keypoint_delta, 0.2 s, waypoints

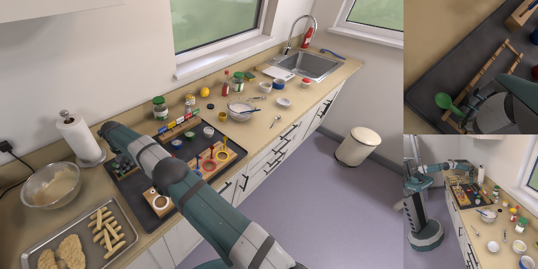R -368 720 503, -45 80 -40, 60 60 53, 4, tips 15 38 125, 24 56 126, 7 57 126. Base. Head -2 44. Camera 752, 0 70 71, 100 0 0

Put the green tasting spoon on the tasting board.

R503470501504503503498498499t501508497i500496499m499496500 B500500501
